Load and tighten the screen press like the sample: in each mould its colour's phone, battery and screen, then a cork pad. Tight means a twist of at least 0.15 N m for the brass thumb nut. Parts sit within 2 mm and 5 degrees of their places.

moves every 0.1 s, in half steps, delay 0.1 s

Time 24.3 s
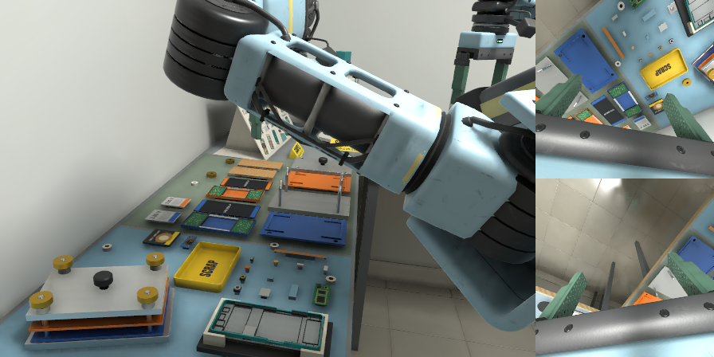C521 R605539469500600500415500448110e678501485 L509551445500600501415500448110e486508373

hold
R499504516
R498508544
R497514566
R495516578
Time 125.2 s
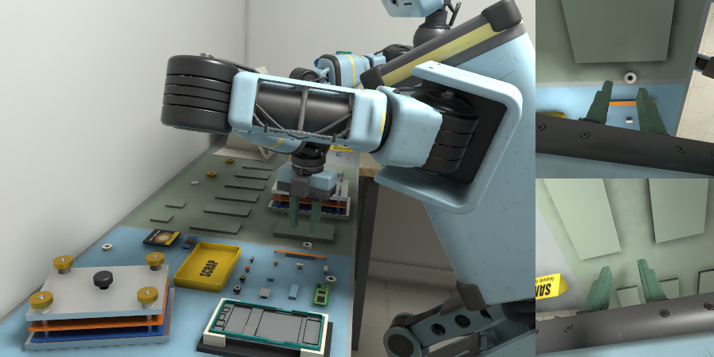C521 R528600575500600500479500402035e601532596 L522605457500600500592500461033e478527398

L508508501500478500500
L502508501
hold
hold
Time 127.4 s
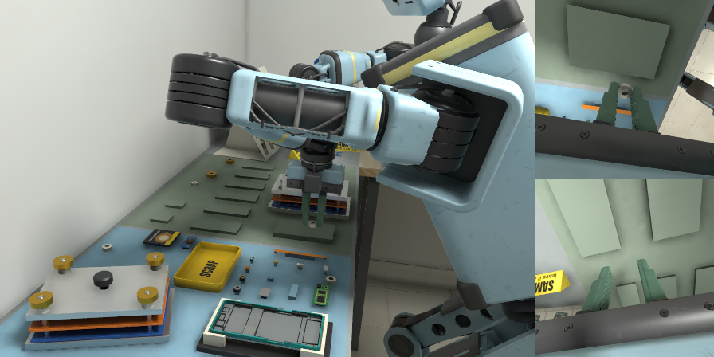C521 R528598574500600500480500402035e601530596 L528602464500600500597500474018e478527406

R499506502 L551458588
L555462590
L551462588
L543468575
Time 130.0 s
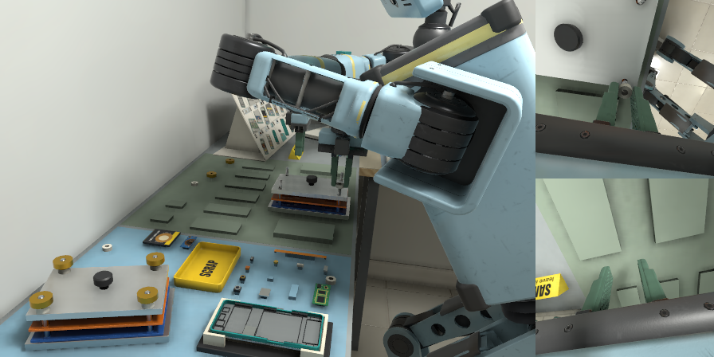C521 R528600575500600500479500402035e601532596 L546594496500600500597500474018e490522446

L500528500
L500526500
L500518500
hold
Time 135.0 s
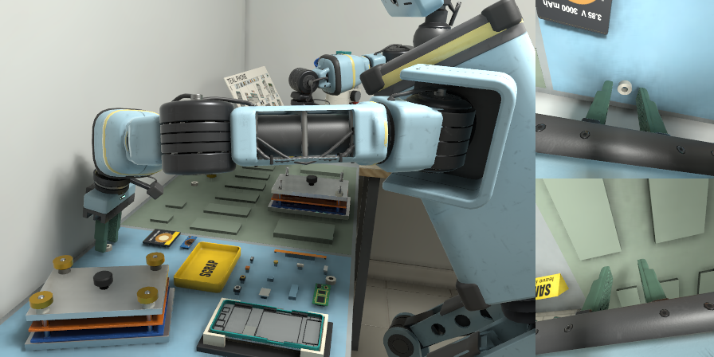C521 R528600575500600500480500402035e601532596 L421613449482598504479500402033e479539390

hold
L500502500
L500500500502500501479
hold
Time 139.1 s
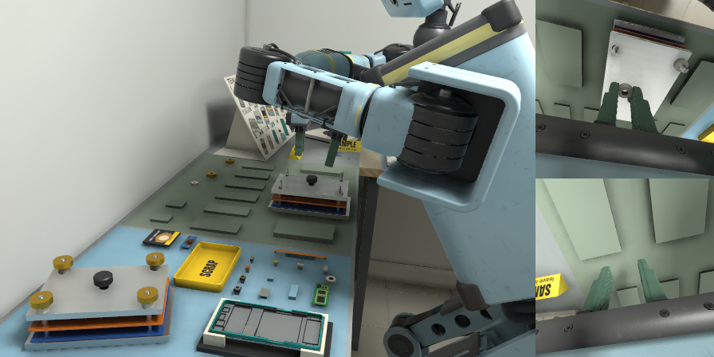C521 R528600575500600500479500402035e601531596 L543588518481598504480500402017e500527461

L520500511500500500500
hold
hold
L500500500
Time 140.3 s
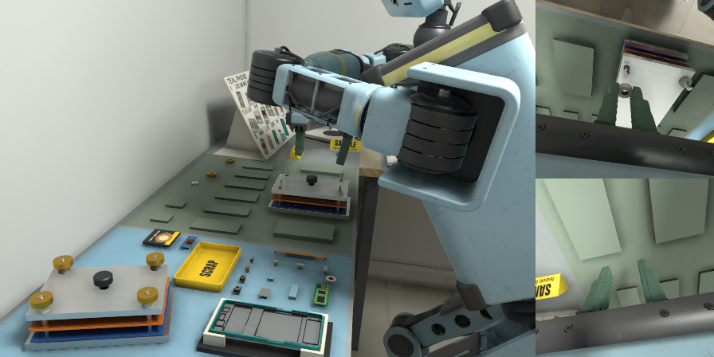C521 R528600575500600500479500402035e601531596 L549588521481598504479500402017e504529466

L504504499
L511514499
L513518500e508498507
L507520498
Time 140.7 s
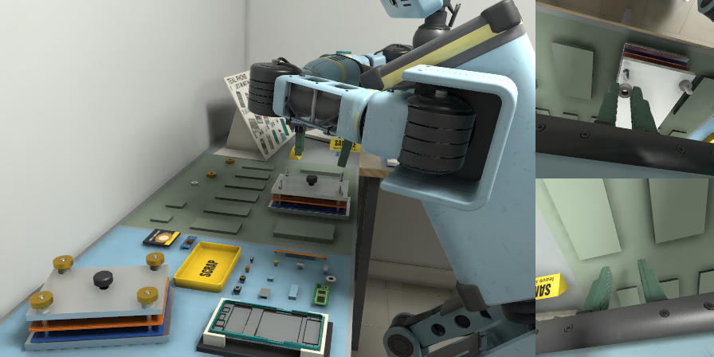C521 R528600575500600500479500402035e601531596 L550590521481598504479500402017e504534466

L501518498
L500518500
L500510500
L500504500
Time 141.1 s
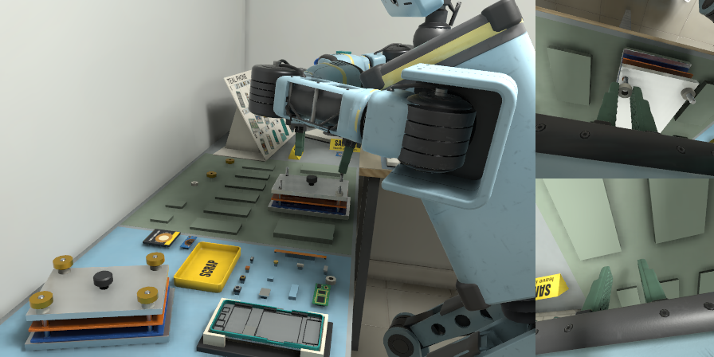C521 R528600575500600500479500402035e601531596 L551594521481598504480500402017e505535467

hold
hold
L500516500
L500530500
L500528500
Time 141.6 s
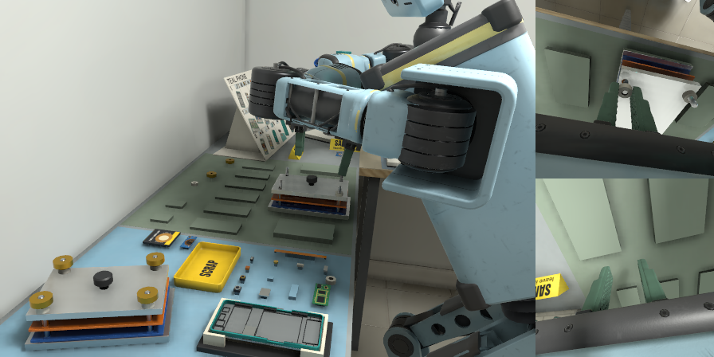C521 R528600575500600500480500402035e601531596 L551596521481598504480500402017e505536467

L500516500
L500508500
hold
hold
L500500500
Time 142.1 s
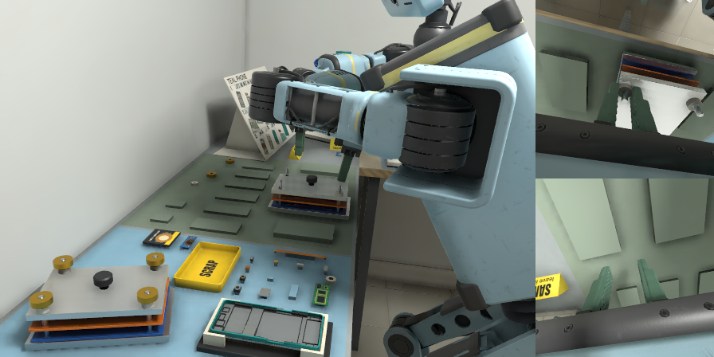C521 R528600575500600500480500402035e601531596 L551599521481598504480500402017e505538467

hold
hold
hold
L500500500500500500510
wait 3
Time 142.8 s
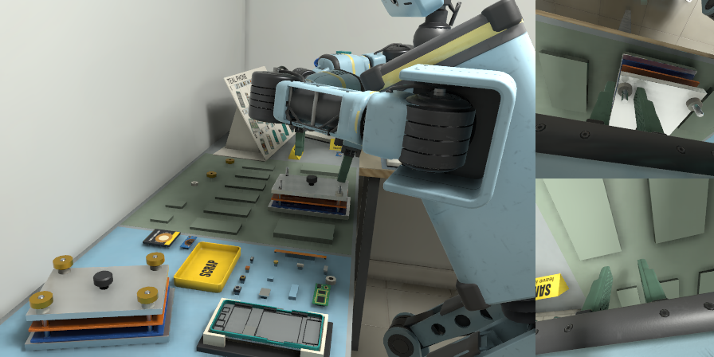C521 R528600575500600500480500402035e601531596 L551599521481598504480500402027e505538467

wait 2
L497470497
L490444491
L477448474499500497500
L462468454497500495500
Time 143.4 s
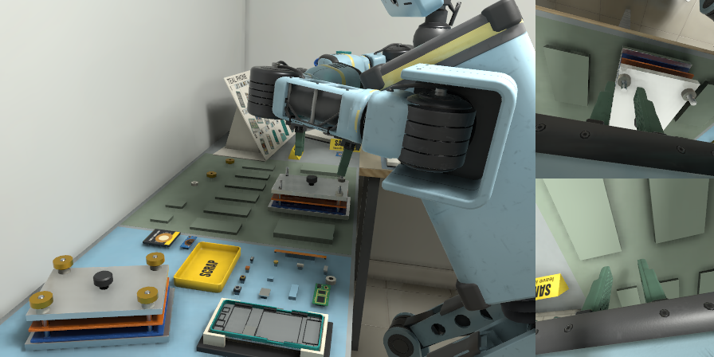C521 R528600575500600500480500402035e601531596 L550593520481598504479500402027e503535466

L447484436498500493500
L436496424500500494500
L434504419498500493500
L436506420498500493500
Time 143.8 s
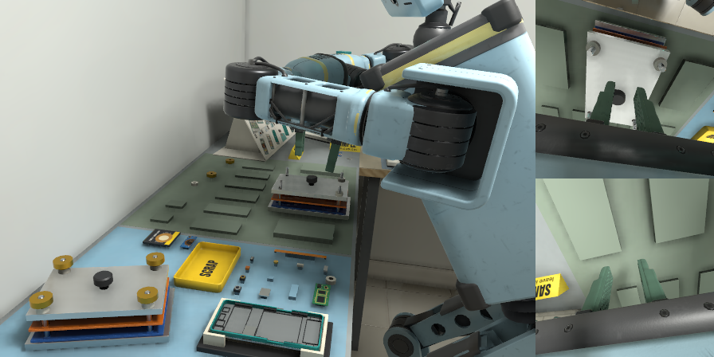C521 R528600575500600500480500402035e601531596 L537589504486599504479501402027e488534446

L435508422498500493500
L433510421497500495500
L433512421497500495500
L435512422496500492500
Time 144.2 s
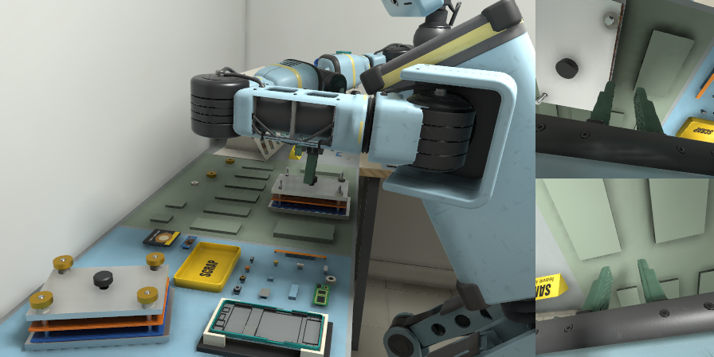C521 R528600575500600500480500402035e601531596 L524590489490599503479501402027e481536428

L435512422496500492500e487506386
L435512422498500493500e496504383
L435514422497500495500e503506381
L435514422497500495500
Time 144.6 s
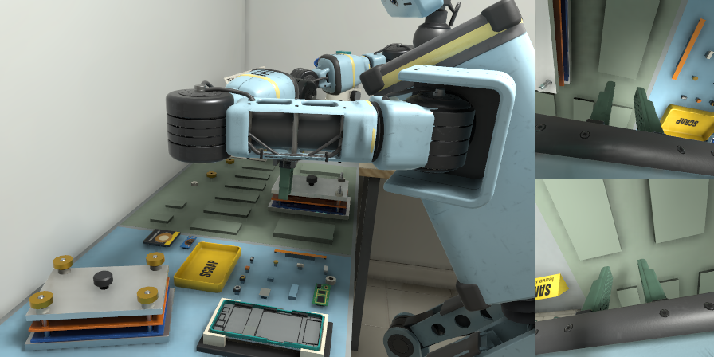C521 R528600575500600500480500402035e601531596 L510593471496600501479500402027e477539402

L443512431497500495500
L455508445499500496500
L476504471
L492502491
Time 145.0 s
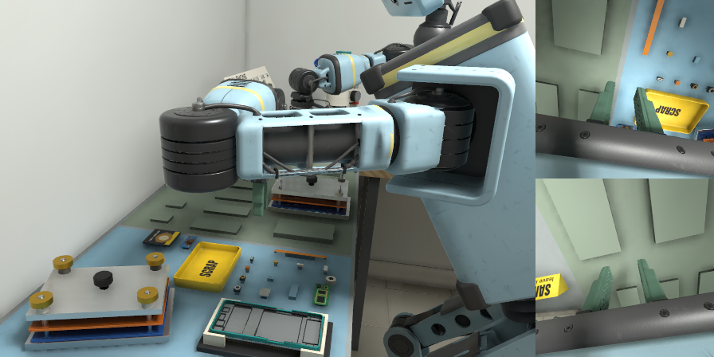C521 R528600575500600500480500402035e601531596 L498595456500600500479500402027e481540381

hold
hold
B500500501
B500502508
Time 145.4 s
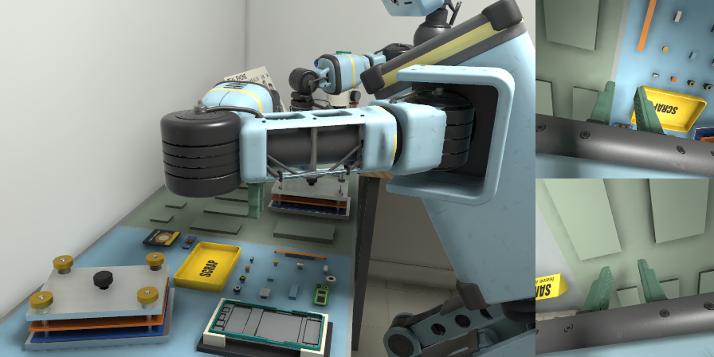C521 R528600575500600500479500402035e601531596 L497596455500600500479500402027e481540380

B499507521
B498511536
B497515549
B496518559
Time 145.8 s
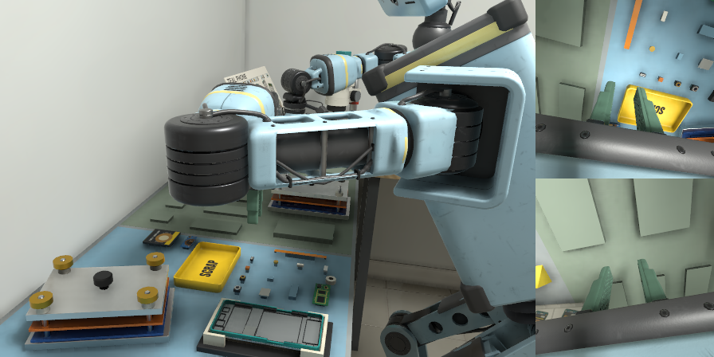C521 R520600568500600500485500401035e591531593 L496596446500600500485500401027e485540370

B495520566
B495521571
B495521570
B496520566
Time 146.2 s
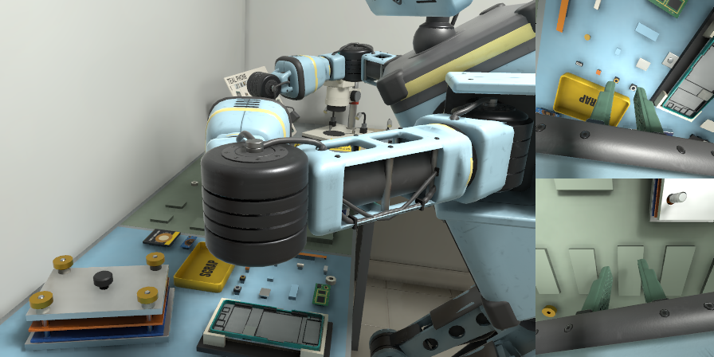C521 R497600539500600500505500400035e562531578 L497596415500600500505500400027e501540339

B496518559
B497515550
B498511537
B499507523
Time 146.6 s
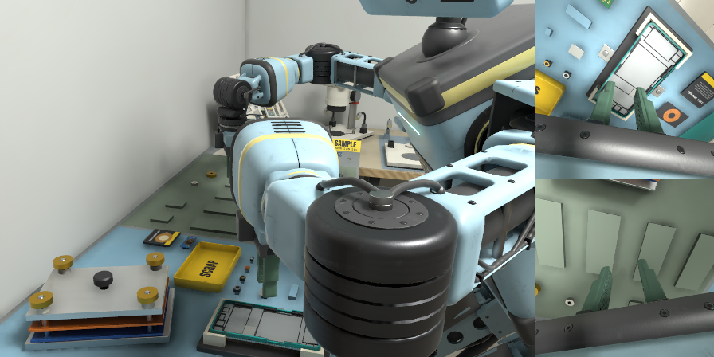C521 R481600509500600500523500403035e537531559 L503596387500600500523500403027e522540313

hold
hold
R498502508500502500497 B500500500
R481504532500518500500
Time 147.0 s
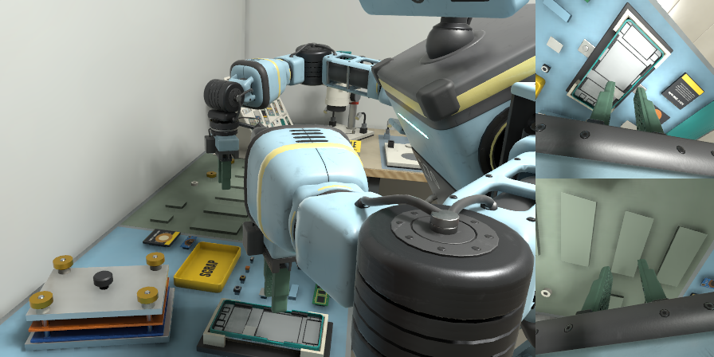C521 R478600502500600500527500404035e532531555 L505596382500600500527500404027e527540308

R461508561500536500500
R450510582500544500500
R447512592500548500500
R445512591500552500500
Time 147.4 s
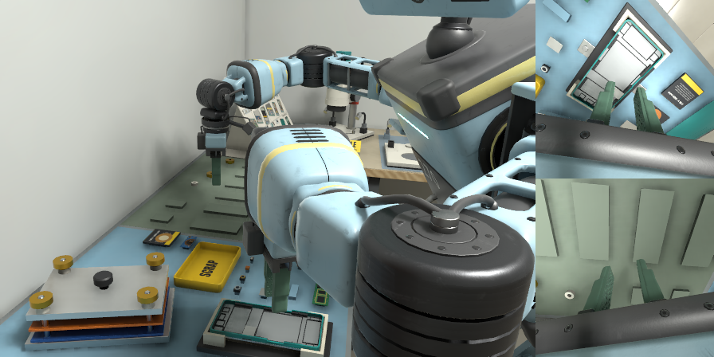C521 R470602514500600500505500400032e533532556 L505596381500600500527500404027e527540308

R445512589499552502500e492506493
R445512589499550502500e483508486
R449510584500546500500e481512481
R464512560500534500500e481512481
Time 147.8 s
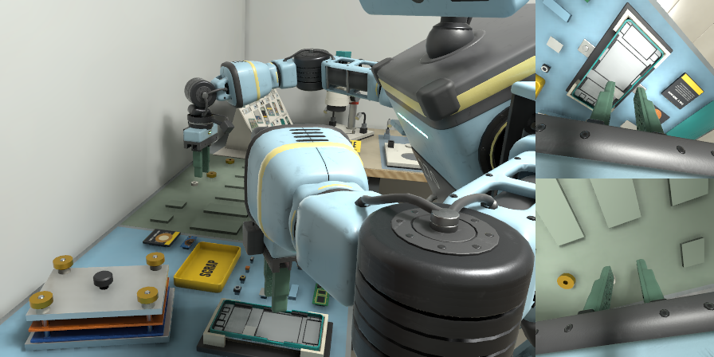C521 R458605534500600499467500406032e531535554 L505596381500600500527500404027e527540308

R478512535502520501500e488506486
R489510515
R498510506502502501500
R500506500
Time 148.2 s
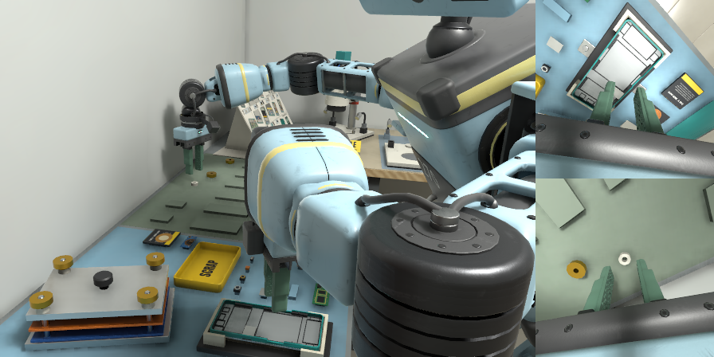C521 R453607543500600500451500413032e527537551 L505596381500600500527500404027e527540308

hold
hold
hold
R500522500
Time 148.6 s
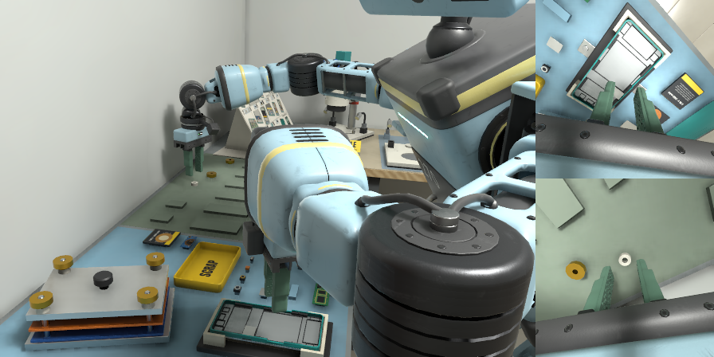C521 R453608544500600500450500413032e528537551 L505596381500600500527500404027e527540308

R500542500
R501540498
R501524498
hold
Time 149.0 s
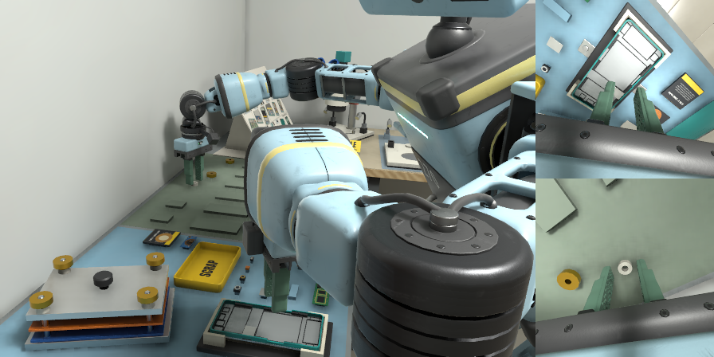C521 R453615543500600500450500413032e527540550 L505596381500600500527500404027e527540308

R500502500
R500500500500500500480
hold
R500500500
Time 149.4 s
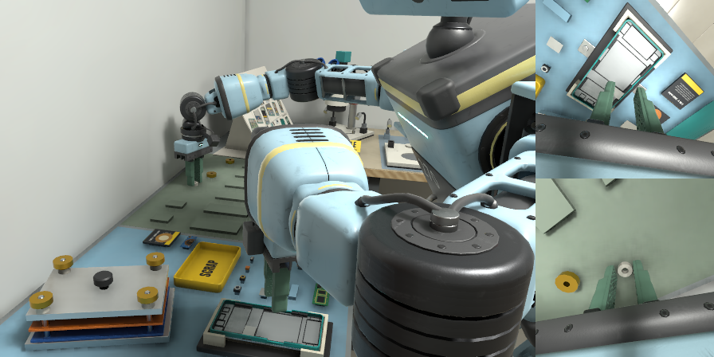C521 R453616543500600500450500413017e527541550 L505596381500600500527500404027e527540308

hold
hold
hold
R503470497
R511440493
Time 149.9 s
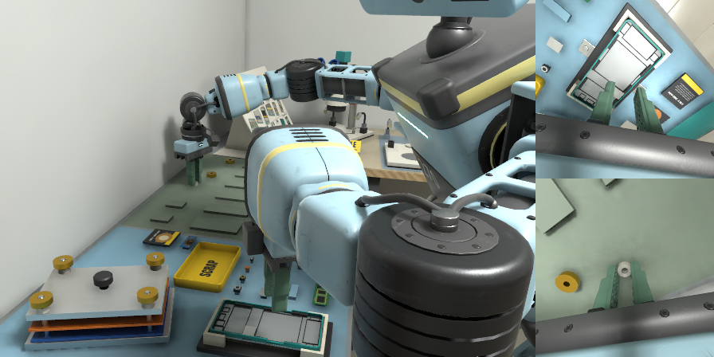C521 R453615543500600500450500413017e527541550 L505596381500600500527500404027e527540308

R530438480
R551454466
R567466457
R578474450498502499500
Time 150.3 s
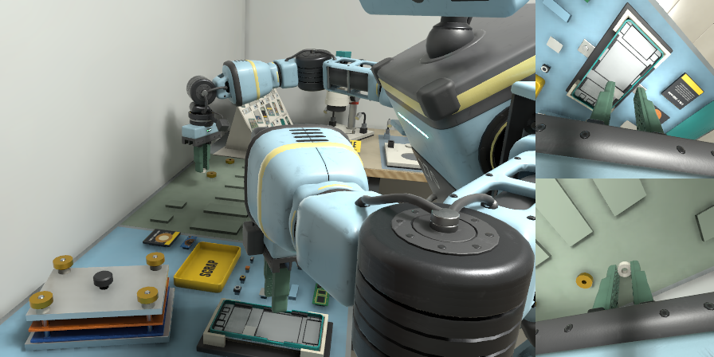C521 R461603538499600500450500413017e533535556 L505596381500600500527500404027e527540308

R581478445
R583478445501502498500e541486528
R583478445501502498500e536488525
R581478445e534492518
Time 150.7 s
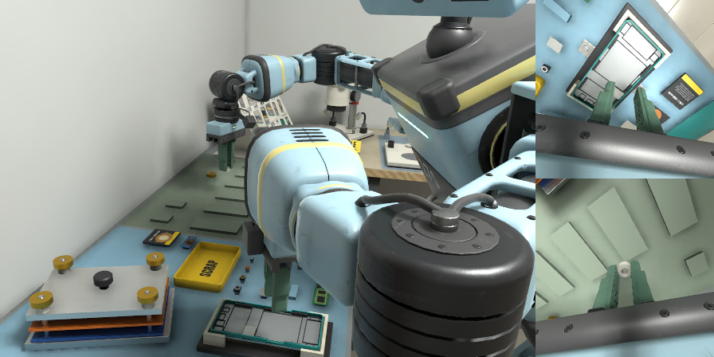C521 R479598526499600501449500414017e544532564 L505596381500600500527500404027e527540308

R581478445e532492517
R581478445499502497500e525492513
R582478443
R579480446500502500500
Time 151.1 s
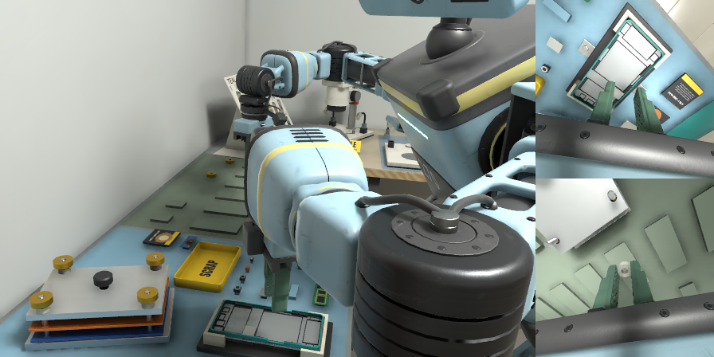C521 R497593513499600500448500414017e551530567 L505596381500600500527500404027e527541308

R562484457500502500500
R546488469
R527494482
R511498491
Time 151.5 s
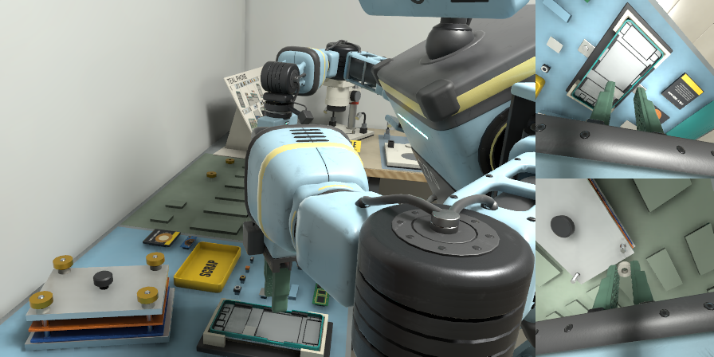C521 R509589505499600500448499415017e553529568 L505596381500600500527500404027e527541308

R503498497
hold
hold
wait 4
R506512496
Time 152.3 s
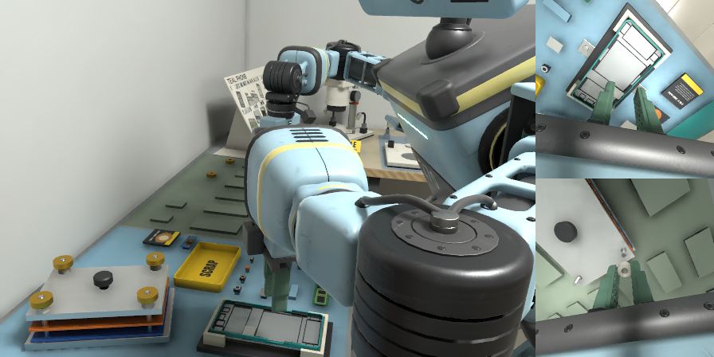C521 R510589504499600500448500415017e553529568 L505596381500600500527500404027e527541308

R511520491
R508520494
R503518499
R500518500
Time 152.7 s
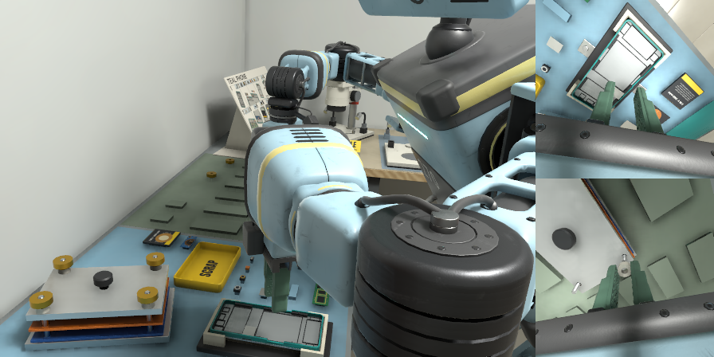C521 R512592503499600500448500415017e552530568 L505596381500600500527500404027e527541308

R500516500
hold
hold
R500494500
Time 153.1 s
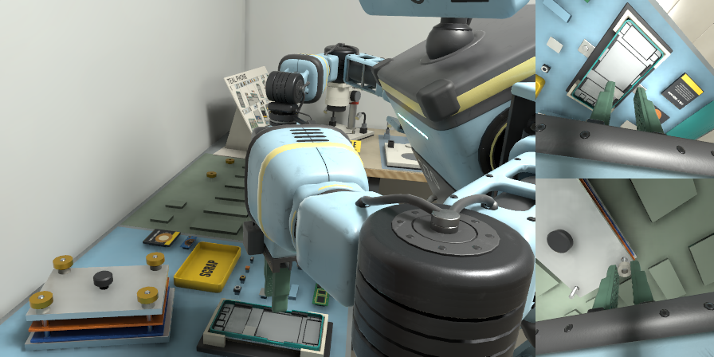C521 R512594503499600500448499415017e552531568 L505596381500600500527500404027e527541308

R500480500e499486496
R494472504
R489474507
R492486506
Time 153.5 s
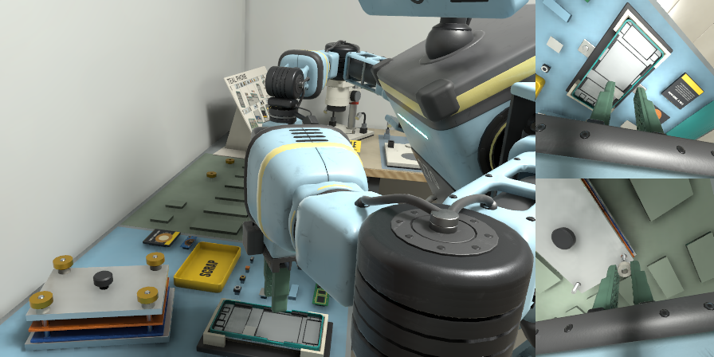C521 R511591504499600500448500415017e553529568 L505596381500600500527500404027e527540308

hold
R500498500
hold
hold
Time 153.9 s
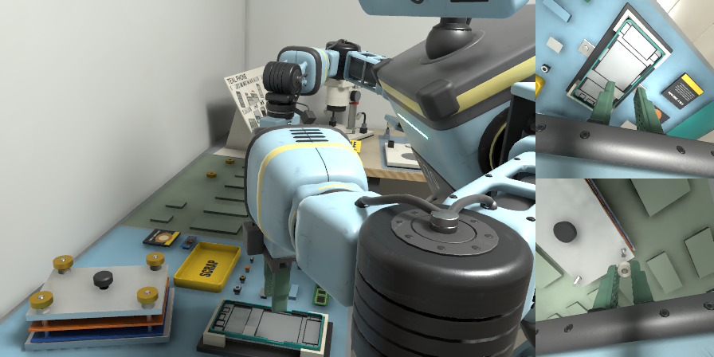C521 R510589504500600500448500415017e553529568 L505596381500600500527500404027e527540308

hold
hold
R506510496
R511520493
R508522494
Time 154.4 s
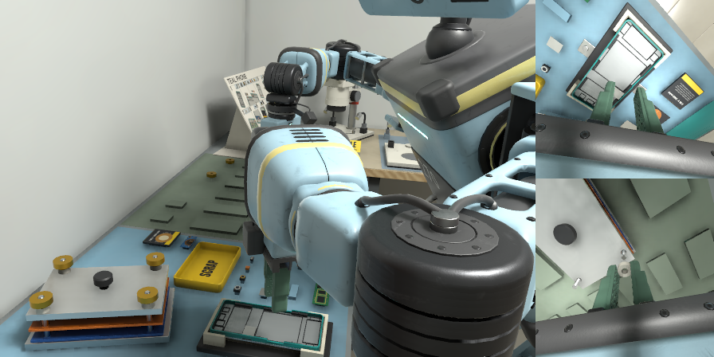C521 R511590504499600500448500415017e553529568 L505596381500600500527500404027e527540308

R503518497
R500516500
R500516500
R500510500
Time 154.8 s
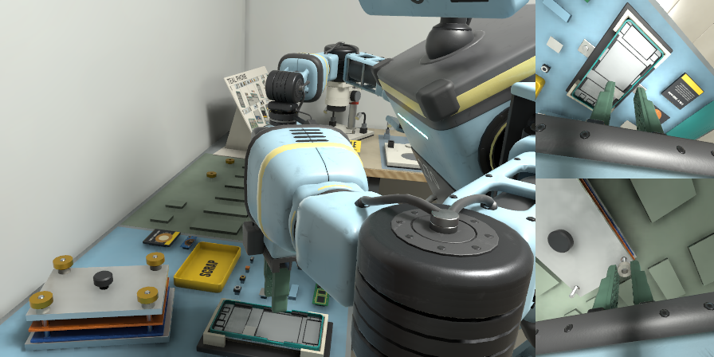C521 R512594503500600500448500415017e552530568 L505596381500600500527500404027e527540308

R500504500
hold
hold
R500516500
R500530500
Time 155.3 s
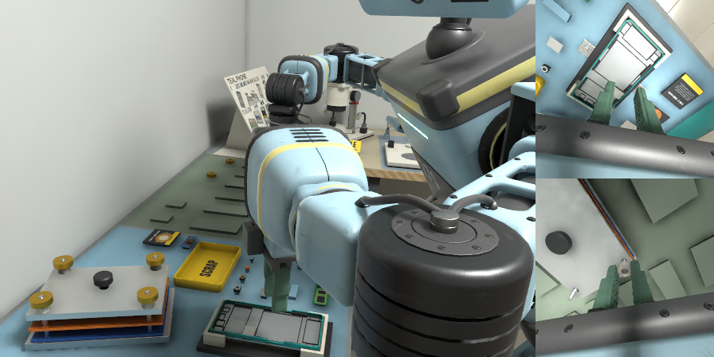C521 R512597503499600500448499415017e552531568 L505596381500600500527500404027e527540308

R499528502
R497516501
R497508501
hold
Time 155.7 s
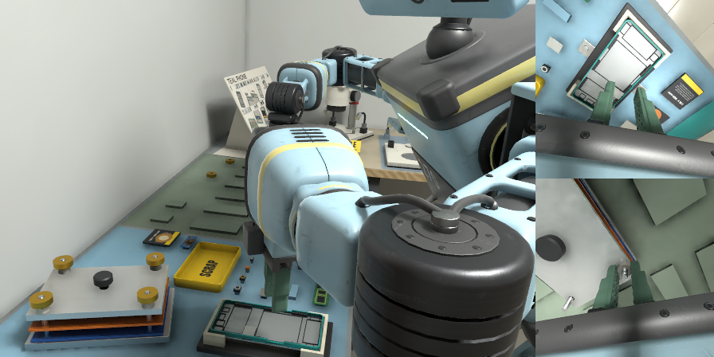C521 R512600503500600500448500415017e551533568 L505596381500600500527500404027e527540308

hold
R500500500
hold
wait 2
R499502502500500500510
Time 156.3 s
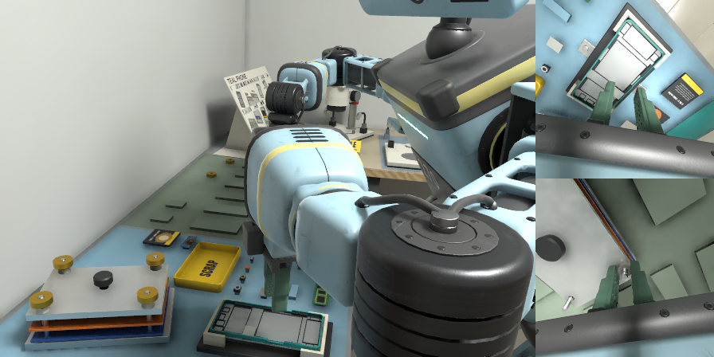C521 R512600503499600500448499415017e551533568 L505596381500600500527500404027e527540308

hold
R500500500
hold
hold
hold
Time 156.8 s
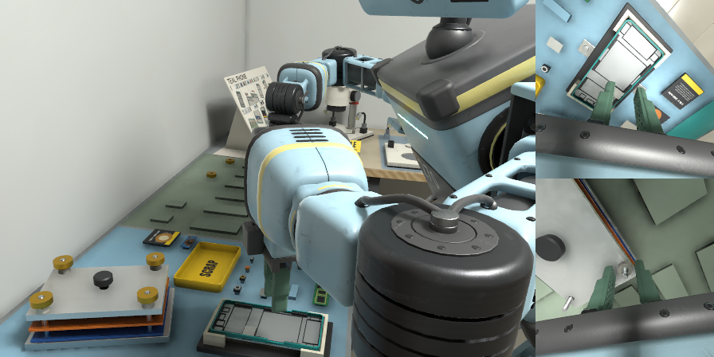C521 R512600503500600500448499415027e552533568 L505596381500600500527500404027e527540308

R499472496
R502446486501500498506
R509454465
R517478442500500500500
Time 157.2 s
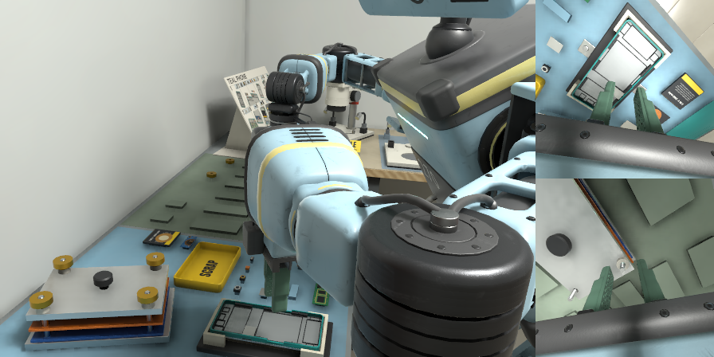C521 R512593501500600500447500415033e551531568 L505596381500600500527500404027e527540308

R522502421e436480458
R525516405
R527520397500498500500
R528522396
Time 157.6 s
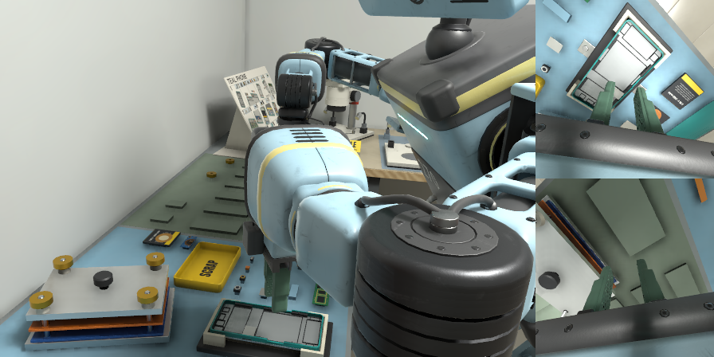C521 R517594483500600500448500415033e537527559 L505596381500600500527500404027e527541308

R527522397
R527520399e424500399
R527520397
R527520397500498500500
